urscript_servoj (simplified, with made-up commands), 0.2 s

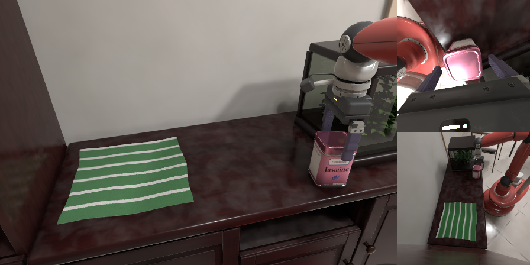R joints 11 -15 -41 115 -10 76 -79, 213 -275 681, 0 0 -100, 51 -86 0, 110. Torso joints 140. Camera 188 345 1030, 48 -72 -50, -85 -53 -4
servoj([0.1835, -0.2548, -0.7215, 2.0059, -0.1695, 1.3319, -1.3810])
rq_move(0)
set_torso([0.140])

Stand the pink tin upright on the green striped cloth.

servoj([0.1840, -0.2394, -0.7369, 2.0626, -0.1651, 1.2614, -1.3885])
rq_move(93)
